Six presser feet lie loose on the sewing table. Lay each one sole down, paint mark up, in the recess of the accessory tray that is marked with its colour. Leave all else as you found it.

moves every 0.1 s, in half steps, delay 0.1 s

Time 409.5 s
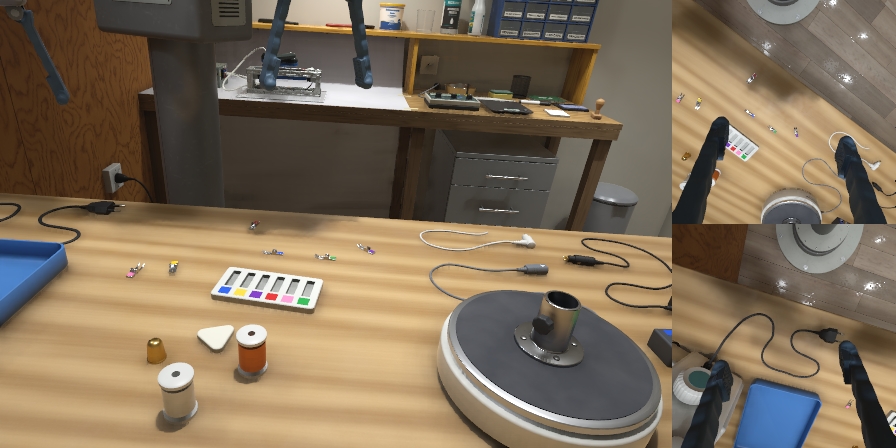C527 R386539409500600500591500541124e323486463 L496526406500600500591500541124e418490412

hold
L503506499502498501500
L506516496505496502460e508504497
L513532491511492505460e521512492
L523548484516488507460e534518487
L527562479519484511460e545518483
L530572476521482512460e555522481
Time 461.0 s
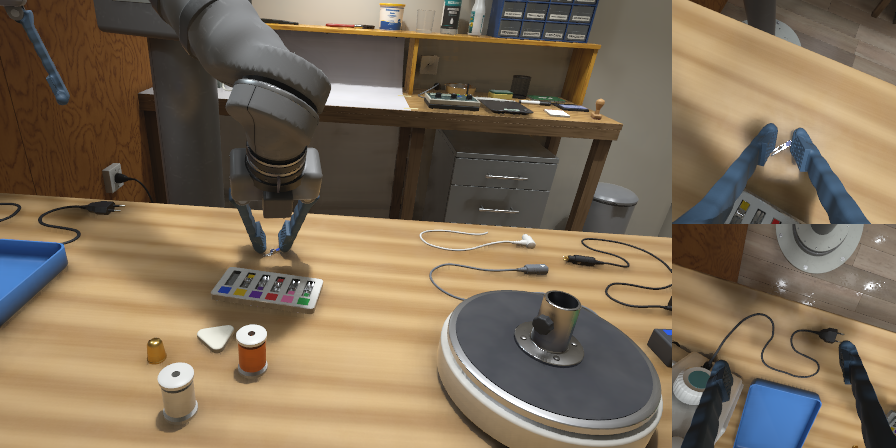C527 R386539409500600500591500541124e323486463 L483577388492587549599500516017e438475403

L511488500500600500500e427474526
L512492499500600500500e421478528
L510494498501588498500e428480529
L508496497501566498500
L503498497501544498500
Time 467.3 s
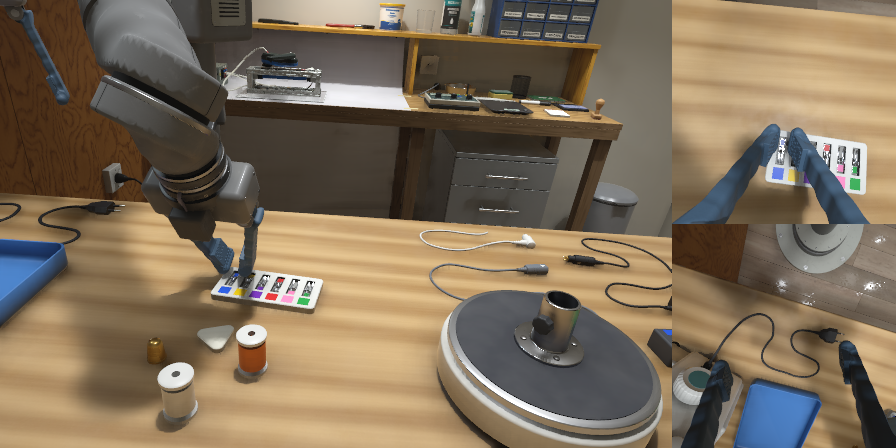C527 R386539409500600500591500541124e323486463 L474573369508587549599500484011e435480404

L517436534
L524432548e471428511
L530432560e472424514
L534432566
L534432566
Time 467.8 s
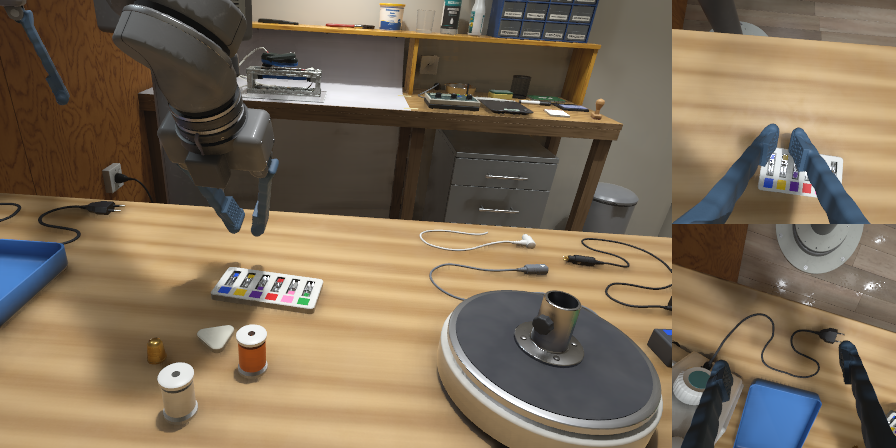C527 R386539409500600500591500541124e323486463 L478562375508587549599500484022e430469406

L533432563
L526442554
L521454540
L513472525
hold
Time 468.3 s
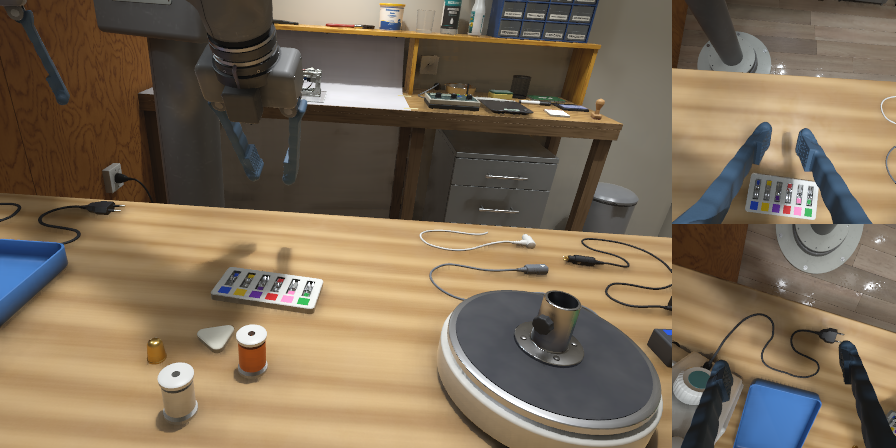C527 R386539409500600500591500541124e323486463 L484550387508587549599500484030e426457409

hold
L500498500
hold
hold
hold
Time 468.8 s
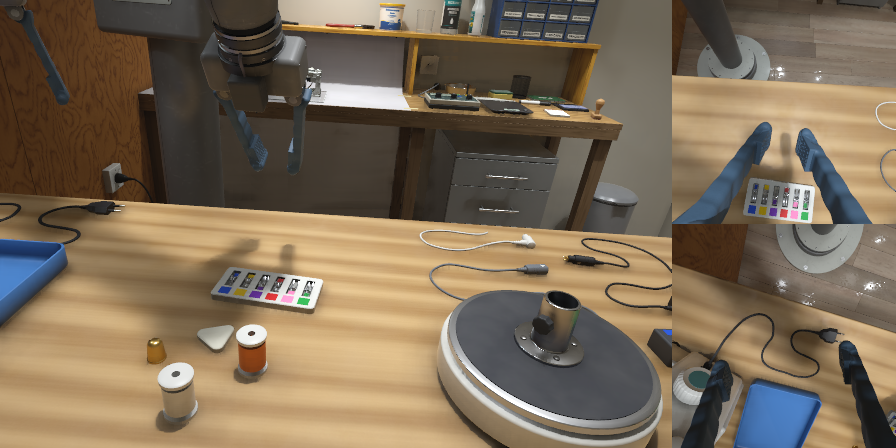C527 R386539409500600500591500541124e323486463 L484548389508587549599500484030e426455410

hold
hold
hold
hold
hold
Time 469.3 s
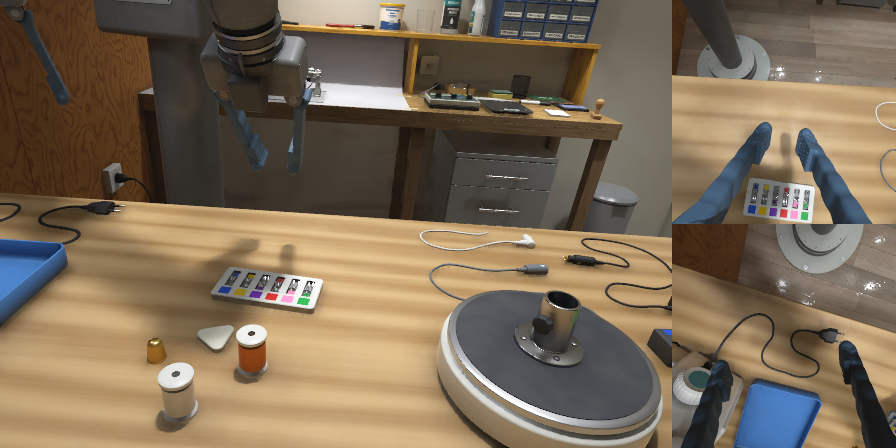C527 R386539409500600500591500541124e323486463 L484548389508587549599500484030e426456410

hold
hold
hold
hold
hold
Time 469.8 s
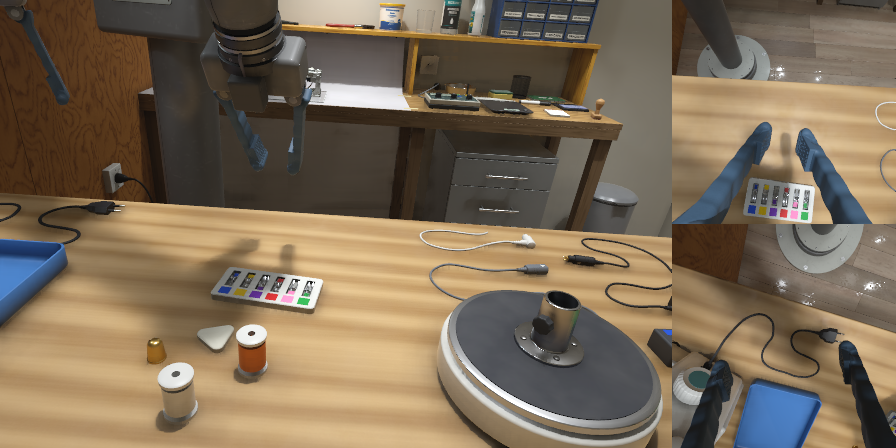C527 R386539409500600500591500541124e323486463 L484548389508587549599500484030e426456410

done
